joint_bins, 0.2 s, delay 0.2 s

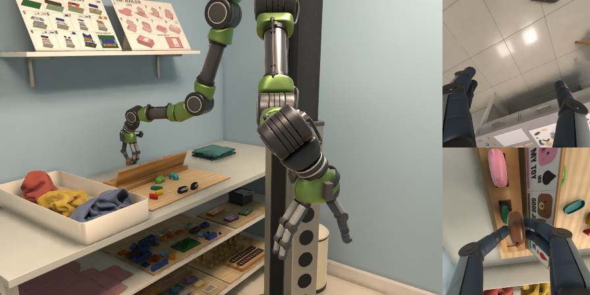R joints 44 12 72 -10 -49 -163, 438 -587 124, -3 5 -100, -54 84 6, 21, tips 0 -19 144, 12 19 147, -12 20 146. L joints 65 32 68 -39 -113 -76, 253 740 271, 0 0 -100, -100 0 0, 126, tips 0 75 145, 12 -74 147, -12 -74 147. Torso joints 815. Base. Camera 662 1355 632, -33 -92 -23, -94 34 -1

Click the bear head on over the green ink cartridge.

128 128 127 128 129 128 12 128 128 128 128 128 128 128 128 128 128 128 128 128 128 128 255 128 128 128 128 128 128 128 128 128 128 128 128 128
